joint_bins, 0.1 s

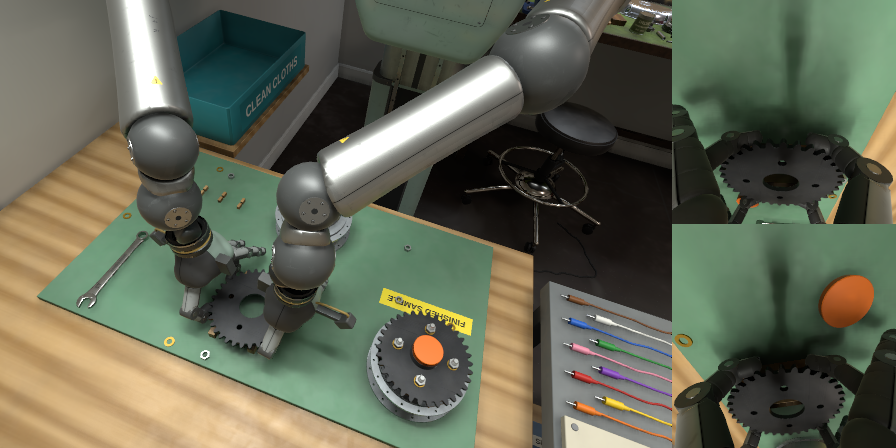R joints 91 26 -121 74 -55 16 -35, 601 -179 25, -4 14 -99, -100 6 5, 45, tips 0 -33 130, 23 103 129, 0 30 130, -23 102 129. L joints 88 -9 -125 47 -55 27 -29, 611 -54 24, -5 -13 -99, 100 -8 -4, 45, tips 0 32 130, 23 -102 130, 0 -30 130, -23 -103 129. Torso joints 761. Base. Camera 869 66 626, -64 -15 -76, -34 94 10

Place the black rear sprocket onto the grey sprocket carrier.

128 128 128 128 128 128 128 86 128 129 127 128 128 128 128 128 128 128 128 128 128 128 128 128 128 128 128 86 128 128 128 128 128 128 128 128 128 128 128 128 128 128 128 128
